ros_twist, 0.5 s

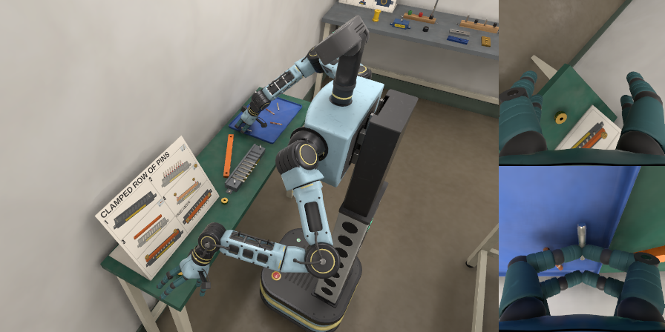R 555 -220 10, 45 1 -89, -2 100 0, 0, tips 19 -7 109, 19 8 109, -19 6 108, -19 -6 108. L 240 600 83, 23 50 -84, 50 68 54, 112, tips 19 66 131, 19 -66 131, -19 -66 131, -19 66 131. Base. Camera -191 911 1134, 37 -59 -72, -85 -53 1

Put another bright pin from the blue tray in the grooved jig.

right_twist: {linear: {x: -0.004, y: 0.003, z: 0.021}, angular: {x: 0.01, y: -0.01, z: -0.05}}
right_gripper: {position: 0.000}
right_thumb: {thumb_x: 0.000, thumb_y: 0.002, thumb_z: -0.002}
right_index: {index_x: 0.000, index_y: -0.006, index_z: -0.004}
right_middle: {middle_x: 0.000, middle_y: -0.004, middle_z: -0.004}
right_ring: {ring_x: 0.000, ring_y: 0.006, ring_z: -0.004}
left_twist: {linear: {x: 0.000, y: 0.000, z: 0.000}, angular: {x: 0.00, y: 0.00, z: 0.00}}
left_gripper: {position: 0.112}
left_thumb: {thumb_x: 0.000, thumb_y: 0.000, thumb_z: 0.000}
left_index: {index_x: 0.000, index_y: 0.000, index_z: 0.000}
left_middle: {middle_x: 0.000, middle_y: 0.000, middle_z: 0.000}
left_ring: {ring_x: 0.000, ring_y: 0.000, ring_z: 0.000}
cmd_vel: {linear: {x: 0.000, y: 0.000}, angular: {z: 0.000}}
